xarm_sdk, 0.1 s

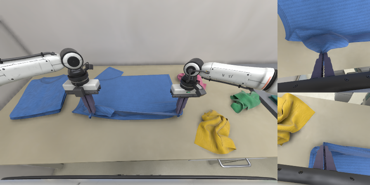R 433 -222 866, -21 -1 -98, -2 100 -1, 4. L 408 234 919, -21 1 -98, 2 -100 -1, 4. Base. Head 0 50. Camera 147 0 1367, 64 0 -77, 0 -100 0
right.set_servo_cartesian([432.9, -222.3, 866.4, -179.6, -11.9, -179.1])
right.set_gripper_position(27)
left.set_servo_cartesian([407.5, 233.8, 919.4, -179.4, 12.3, 1.2])
left.set_gripper_position(30)
base.move(0.0, 0.0, 0.0)
head.move(0.1, 50.0)

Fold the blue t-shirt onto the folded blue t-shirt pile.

right.set_servo_cartesian([412.2, -223.4, 868.6, -180.0, -8.4, -179.0])
right.set_gripper_position(9)
left.set_servo_cartesian([366.5, 233.8, 921.4, -179.9, 12.3, 1.1])
left.set_gripper_position(9)
